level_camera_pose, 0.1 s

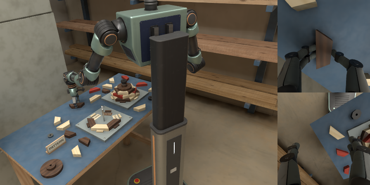R 161 700 1557, 0 100 0, -88 0 -48, 126, tips 0 -75 146, 12 74 147, -12 74 147. L -514 859 1355, 0 100 0, 16 0 -99, 36, tips 0 27 145, 12 -27 147, -12 -27 147. Base. Camera 883, -3 50 87, 100 6 0
R540675639500600500412500452126t500500500i500500500m500500500 L371715589500600500516500401036t500500500i500500500m500500500 B500500500

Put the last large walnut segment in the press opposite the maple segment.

L373711588500600501515501401021t500492498i500507498m500506498
